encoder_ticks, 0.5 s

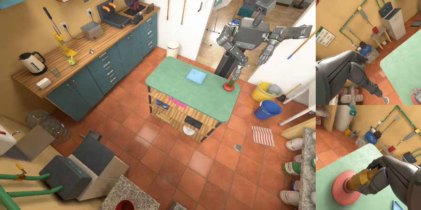R joints 102 13 -122 112 51 -69 114, 477 7 1000, -1 0 -100, 100 -2 -1, 49, tips 13 8 105, 18 69 105, 3 69 105, -11 64 102, -23 66 91. L joints 131 18 -107 74 -78 71 -134, 590 34 1349, 0 0 -100, -99 17 0, 81, tips 13 10 103, 18 -89 104, 3 -90 105, -11 -90 102, -24 -88 86. Torso joints 818. Base. Camera 1669 -403 2045, -49 -19 -85, -36 93 0
3209,2200,665,3323,2630,1261,3348,49,13,8,105,18,69,105,3,69,105,-11,64,102,-23,66,91,3539,2249,828,2890,1163,2858,521,81,13,10,103,18,-89,104,3,-90,105,-11,-90,102,-24,-88,86,818,0,0,2048

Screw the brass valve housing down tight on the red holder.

3298,2284,527,3286,2733,1825,2666,55,13,5,105,18,73,105,3,73,105,-11,73,102,-23,75,91,3539,2249,828,2890,1163,2859,521,81,13,10,103,18,-89,104,3,-90,105,-11,-90,102,-24,-88,86,818,0,0,2048
